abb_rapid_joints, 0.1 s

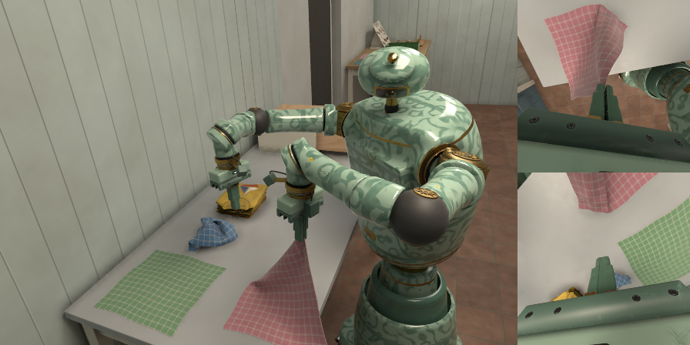R joints 106 23 -80 84 138 -123 -9, 547 -89 1003, -2 5 -100, 91 41 1, 0. L joints 116 39 -91 116 138 -109 45, 440 130 1004, 2 -5 -100, -92 -39 0, 2. Torso joints 248. Base. Camera 734 858 1558, -24 -87 -43, -95 31 -9
T_ROB_R: MoveAbsJ [105.7,22.7,-80.3,84.0,137.6,-123.2,-9.2], vmax, fine, tool0;
T_ROB_R: g_MoveTo 0.0;
T_ROB_L: MoveAbsJ [116.4,38.9,-90.8,116.4,138.1,-108.5,45.2], vmax, fine, tool0;
T_ROB_L: g_MoveTo 2.0;
Set_torso [248.4];
Set_base [0.0,0.0,0.0];

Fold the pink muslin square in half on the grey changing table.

T_ROB_R: MoveAbsJ [110.7,25.2,-82.6,86.6,143.0,-123.2,-1.2], vmax, fine, tool0;
T_ROB_R: g_MoveTo 0.7;
T_ROB_L: MoveAbsJ [118.6,37.3,-89.1,111.2,143.6,-113.2,37.4], vmax, fine, tool0;
T_ROB_L: g_MoveTo 4.6;
